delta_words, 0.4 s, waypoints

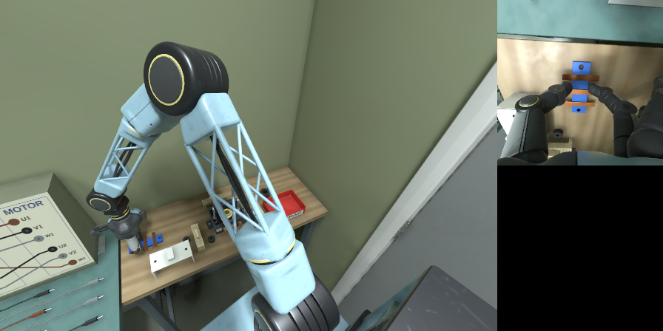R -422 762 423, 0 100 0, -43 0 90, 28, tips 0 -27 176, 30 125 157, 0 24 178, -30 125 157. Camera 1648, 0 66 75, 100 0 0

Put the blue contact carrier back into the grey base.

R down 5 open 1t500500500i500500500m500500500r500500500
